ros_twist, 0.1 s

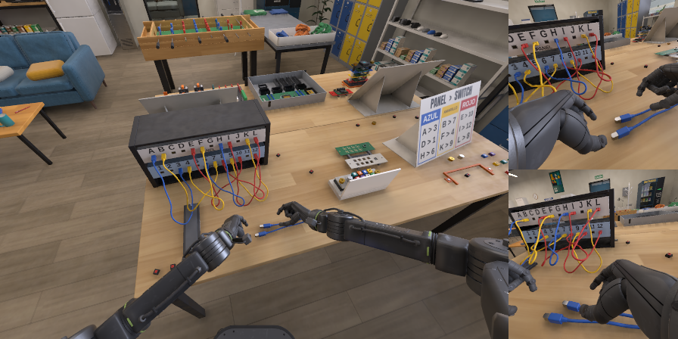R 471 -93 56, -8 74 -67, 99 10 0, 17, tips 13 19 104, 13 60 105, 5 36 62, -8 33 55, -17 33 50. L 426 23 60, 13 -52 -84, -97 -24 0, 17, tips 13 -18 104, 13 -60 105, 6 -37 62, -8 -34 55, -18 -33 50. Base. Head 0 48. Camera 132 -1 689, 67 0 -75, 0 -100 0

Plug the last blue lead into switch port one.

right_twist: {linear: {x: 0.000, y: 0.000, z: 0.000}, angular: {x: 0.00, y: 0.00, z: 0.00}}
right_gripper: {position: 0.017}
right_thumb: {thumb_x: 0.000, thumb_y: 0.000, thumb_z: 0.000}
right_index: {index_x: 0.000, index_y: 0.000, index_z: 0.000}
right_middle: {middle_x: 0.000, middle_y: 0.000, middle_z: 0.000}
right_ring: {ring_x: 0.000, ring_y: 0.000, ring_z: 0.000}
right_little: {little_x: 0.000, little_y: 0.000, little_z: 0.000}
left_twist: {linear: {x: -0.002, y: -0.005, z: -0.001}, angular: {x: 0.00, y: 0.00, z: 0.00}}
left_gripper: {position: 0.017}
left_thumb: {thumb_x: 0.000, thumb_y: 0.000, thumb_z: 0.000}
left_index: {index_x: 0.000, index_y: 0.000, index_z: 0.000}
left_middle: {middle_x: 0.000, middle_y: 0.000, middle_z: 0.000}
left_ring: {ring_x: 0.000, ring_y: 0.000, ring_z: 0.000}
left_little: {little_x: 0.000, little_y: 0.000, little_z: 0.000}
cmd_vel: {linear: {x: 0.000, y: 0.000}, angular: {z: 0.00}}
head: {pan: 0.00, tilt: 0.00}
